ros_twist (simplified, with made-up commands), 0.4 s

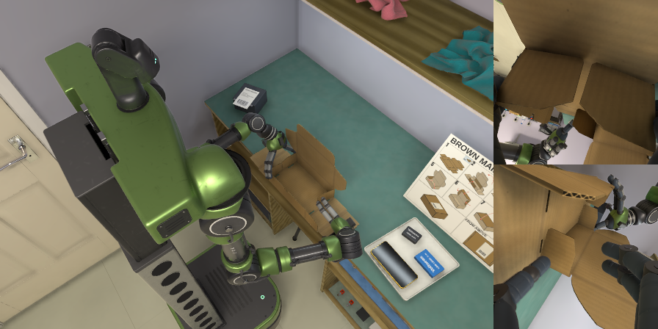R 473 -167 832, 24 93 -26, -40 34 85, 60, tips 0 -39 146, 12 38 146, -12 38 146. L 472 82 799, -16 -66 -74, 98 1 -22, 126, tips 0 91 134, 12 -83 140, -12 -84 140. Base. Camera -48 -636 2121, 25 52 -82, 82 -57 -11

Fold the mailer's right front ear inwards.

right_twist: {linear: {x: -0.105, y: -0.084, z: 0.018}, angular: {x: 0.20, y: 0.18, z: -0.05}}
right_gripper: {position: 0.061}
right_thumb: {thumb_x: 0.000, thumb_y: 0.000, thumb_z: 0.000}
right_index: {index_x: 0.000, index_y: 0.000, index_z: 0.000}
right_middle: {middle_x: 0.000, middle_y: 0.000, middle_z: 0.000}
left_twist: {linear: {x: 0.000, y: -0.001, z: 0.000}, angular: {x: 0.00, y: 0.00, z: 0.00}}
left_gripper: {position: 0.126}
left_thumb: {thumb_x: 0.000, thumb_y: 0.000, thumb_z: 0.000}
left_index: {index_x: 0.000, index_y: 0.000, index_z: 0.000}
left_middle: {middle_x: 0.000, middle_y: 0.000, middle_z: 0.000}
cmd_vel: {linear: {x: 0.000, y: 0.000}, angular: {z: 0.000}}
